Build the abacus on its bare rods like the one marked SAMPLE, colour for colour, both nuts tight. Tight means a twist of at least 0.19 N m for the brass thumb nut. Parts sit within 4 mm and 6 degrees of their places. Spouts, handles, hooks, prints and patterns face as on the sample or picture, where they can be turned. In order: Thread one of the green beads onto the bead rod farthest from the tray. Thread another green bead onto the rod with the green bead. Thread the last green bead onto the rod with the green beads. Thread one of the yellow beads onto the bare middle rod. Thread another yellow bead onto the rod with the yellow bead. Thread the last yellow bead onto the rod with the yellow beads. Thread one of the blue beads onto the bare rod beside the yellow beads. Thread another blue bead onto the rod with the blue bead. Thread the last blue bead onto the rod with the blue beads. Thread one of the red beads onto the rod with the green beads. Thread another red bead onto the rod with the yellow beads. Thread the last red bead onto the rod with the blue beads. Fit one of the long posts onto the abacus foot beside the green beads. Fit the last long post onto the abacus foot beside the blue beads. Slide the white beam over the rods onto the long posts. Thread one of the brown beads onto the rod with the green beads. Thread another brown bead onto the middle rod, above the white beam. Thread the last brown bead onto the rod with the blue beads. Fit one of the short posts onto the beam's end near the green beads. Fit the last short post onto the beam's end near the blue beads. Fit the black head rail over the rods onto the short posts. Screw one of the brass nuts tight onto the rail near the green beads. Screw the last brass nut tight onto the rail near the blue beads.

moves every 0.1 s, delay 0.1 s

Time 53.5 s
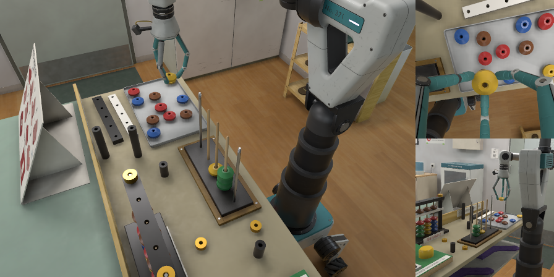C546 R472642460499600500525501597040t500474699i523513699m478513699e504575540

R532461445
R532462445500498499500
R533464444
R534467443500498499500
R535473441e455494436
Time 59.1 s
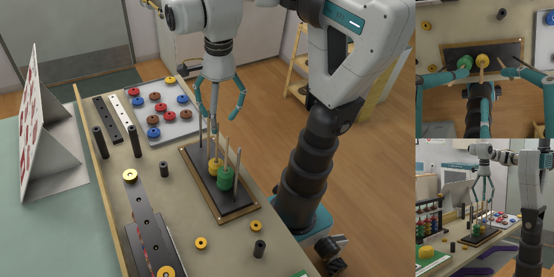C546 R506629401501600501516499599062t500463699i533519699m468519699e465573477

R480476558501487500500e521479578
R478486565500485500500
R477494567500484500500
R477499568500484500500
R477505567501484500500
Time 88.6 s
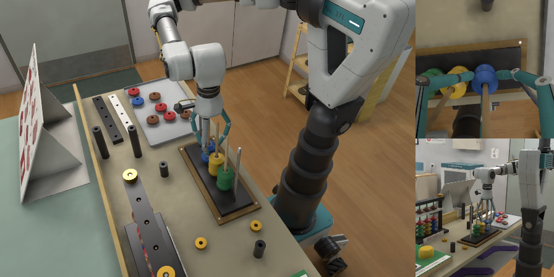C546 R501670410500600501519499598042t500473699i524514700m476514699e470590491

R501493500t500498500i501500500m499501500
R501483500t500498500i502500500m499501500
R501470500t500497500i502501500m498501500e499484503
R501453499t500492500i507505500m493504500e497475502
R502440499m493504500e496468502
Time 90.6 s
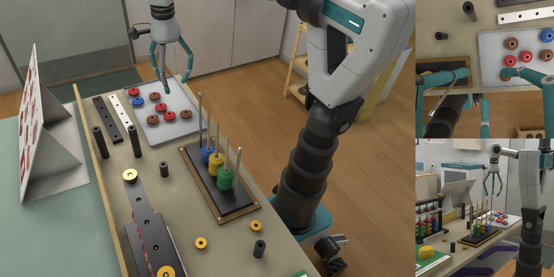C546 R470637444501600500514500599063t500462700i532519700m468519699e491573529

R460535546
R460535546500498501500
R460535546
R460535546500498501500
R460535546
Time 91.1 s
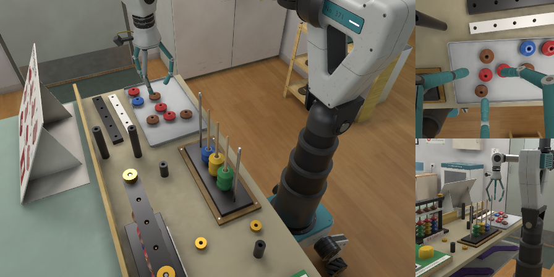C546 R454652463501600500512500599063t500462700i532519700m468519699e500575538

R461535545500498501500
R462536544
R465538541500498501500
R469540537
R476539528
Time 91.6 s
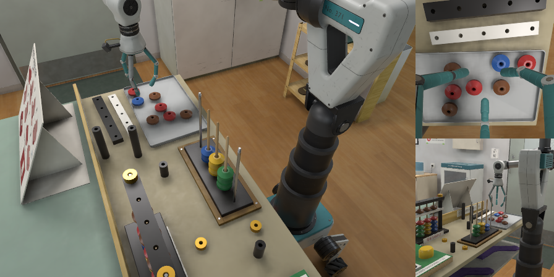C546 R438667480501600500510500600063t500462700i532519700m468519699e502577539

R485534518
R493523509
hold
hold
R501499500
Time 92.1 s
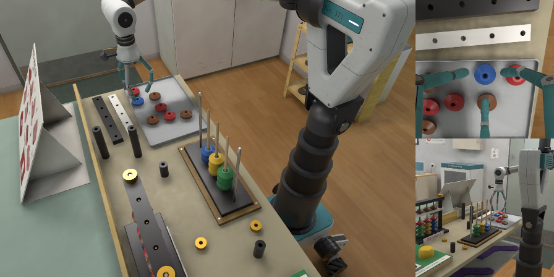C546 R434676485500600500509500600063t500462700i532519700m468519699e501579538

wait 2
R501510499t500505500i495497500m504497500
R501522498
R501528498t500506500i495497500m504497500e493505494
R501525499t500506500i495497500m504497500
R500515499t500506500i495497500m504498500
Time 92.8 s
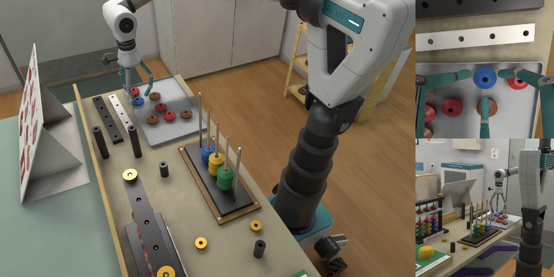C546 R434683484500600500509500600051t500469700i527516700m472516700e500581537

R501507500t500506500i495497500m505498500
Rt500506500i495497500m505498500
Rt500503499i496498499m504498499
Rt500508497i489494496m510493497
Rt500513496i482490494m517489495
Rt500514496i482489494m518489494
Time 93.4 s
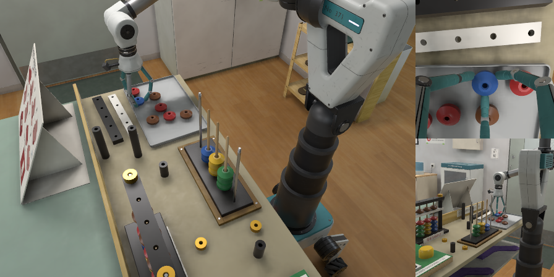C546 R434686485500600500509500600040t500475699i522513699m476514699e499581536

hold
R503493498
R505481496i482490494
R511466489
R519453480
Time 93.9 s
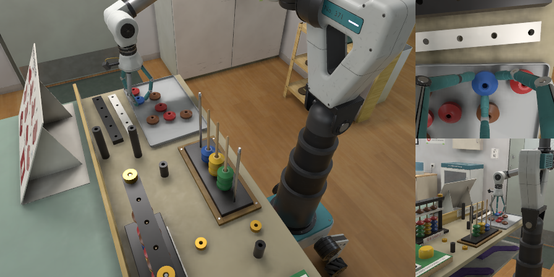C546 R435682484500600500509500600040t500475699i522513699m476514699e500580537

R528447470501499500500
R534448463
R538451459
R540454457
R541455456
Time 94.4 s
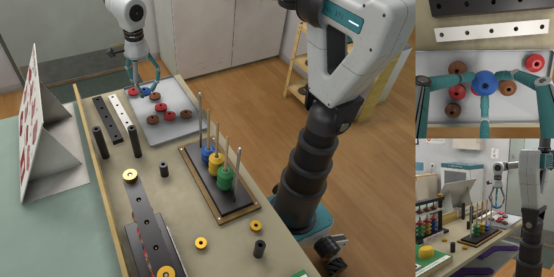C546 R447662470499600501509499600040t500475699i522513699m476514699e502576539

R542457455
R542457455
R542457455
R542456456e482494485
R542456455e478492481
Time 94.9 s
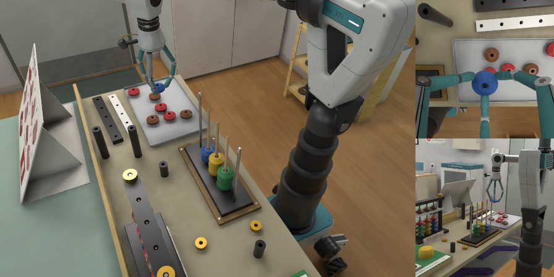C546 R463646452500600501509499600040t500475699i522513699m476514699e496575534

R542457455
R542458455
R542458455
R543459455
R544464453
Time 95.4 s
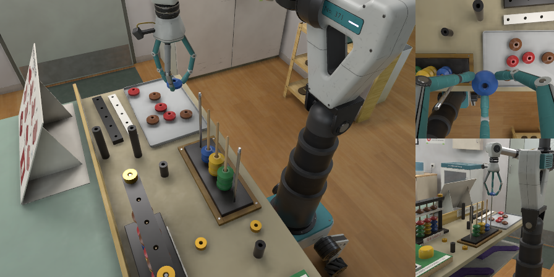C546 R479629435500600501509499600040t500475699i522513699m476514699e484571521

R546471451
R547483449e469488445
R548497449
R543511455
R533521466
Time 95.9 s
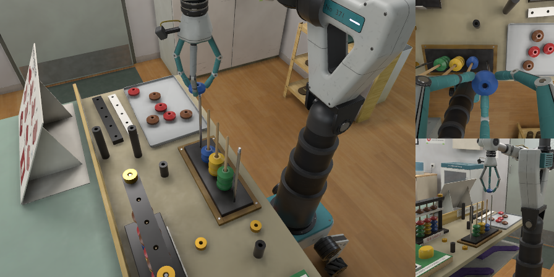C546 R497623415500600501509499600040t500475699i522513699m476514699e471567496

R521520479
R511513490
hold
hold
hold
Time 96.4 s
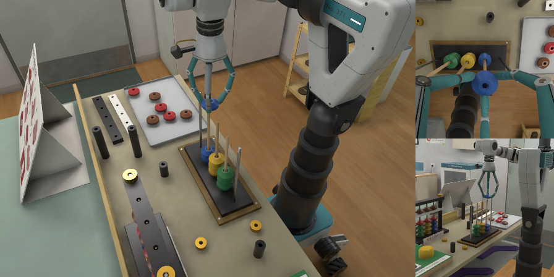C546 R502629410500600501509499600040t500475699i522513699m476514699e468570490

hold
R499504499
R497508499
R497512499
R499514499
R501520499
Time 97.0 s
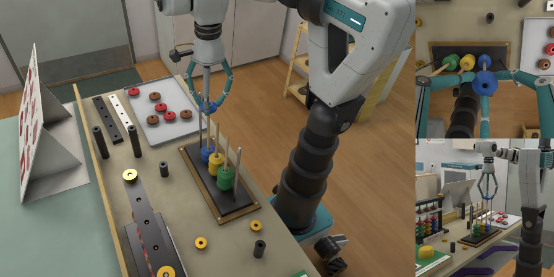C546 R501632410500600501509499600040t500475699i522513699m476514699e468572490

R502528499
R501540499
R501551499
R501558499
R501560499
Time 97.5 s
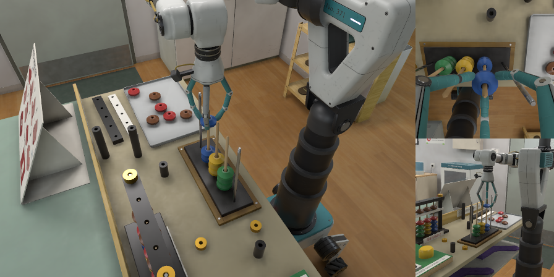C546 R501648410500600501509499600040t500475699i522513699m476514699e469580491

R501556499e505524508
R501549500
R501538500
R501528500
R501516499
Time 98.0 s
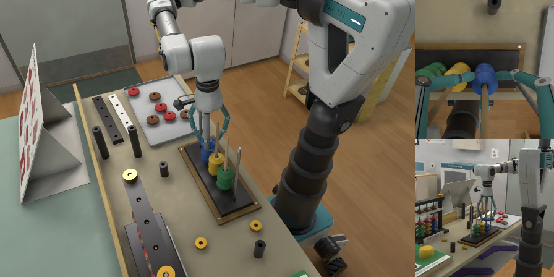C546 R501667410500600501509499600040t500475699i522513699m476514699e471589492

hold
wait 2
R501498499t500509498i486492496m514492496
R501496499t500503499i495497499m505497499
R501495499t500499500i501500500m499500500
R501493500t500499500i501500500m499500500
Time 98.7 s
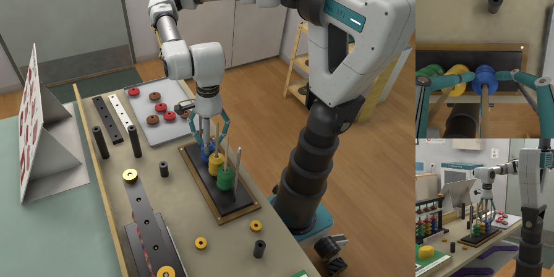C546 R501669410500600501509499600041t500474699i522514699m475514699e471589492

R502482500t500498500i502501500m499501500
R502468500t500498500i502501500m499501500
R502450500t500494500i505503500m496503500
R502437499t500491500i508504500m493504500
R501429500m495503500
